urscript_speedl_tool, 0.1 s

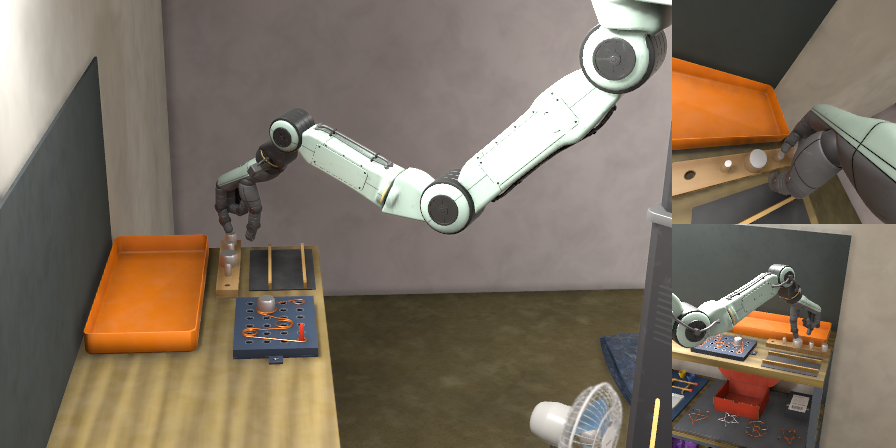R -195 826 2048, -2 100 2, -79 -3 61, 23, tips 20 26 149, 19 85 151, 8 52 89, -13 48 80. Base. Camera 915, 0 37 93, 100 0 0

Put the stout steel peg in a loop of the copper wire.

speedl(in_tool([-0.123, 0.175, 0.027, 0.00, 0.00, 0.00]), a=5)
rq_move(205)
set_thumb([0.000, 0.000, 0.000])
set_index([0.000, 0.000, 0.000])
set_middle([0.000, 0.000, 0.000])
set_ring([0.000, 0.000, 0.000])
set_base([0.000, 0.000, 0.00])
